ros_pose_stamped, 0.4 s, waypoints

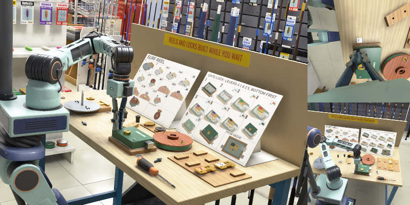R 286 -148 933, 0 -1 -100, 96 29 0, 9. Base. Camera -475 -1557 1480, 53 81 -27, 85 -52 9
pose: {position: {x: 0.2855, y: -0.1484, z: 0.9328}, orientation: {x: 0.596, y: 0.803, z: -0.004, w: 0.002}}
gripper: {position: 0.0093}
base: {forward: 0.0000, left: 0.0000, turn_left: 0.000}

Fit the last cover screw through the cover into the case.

pose: {position: {x: 0.2832, y: -0.1458, z: 0.9328}, orientation: {x: 0.732, y: 0.682, z: -0.002, w: -0.005}}
gripper: {position: 0.0002}
base: {forward: -0.0001, left: 0.0001, turn_left: 0.000}
